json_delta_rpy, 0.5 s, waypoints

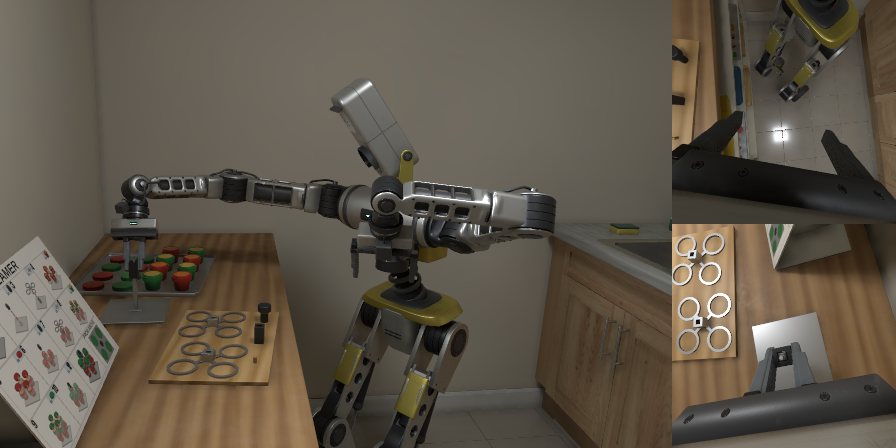R 597 -391 126, 28 38 -88, 80 -60 -1, 21. L 328 199 205, -35 -24 -91, -58 82 0, 110. Base. Camera 1274 923 607, -71 -66 -24, -68 73 4

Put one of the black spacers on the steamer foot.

{"right": {"position": {"x": 1.2, "y": -1.0, "z": -74.2}, "rotation": {"roll": 0.0, "pitch": 0.0, "yaw": -0.5}, "grip": 0.00}, "left": {"position": {"x": 0.7, "y": -0.1, "z": 0.1}}}
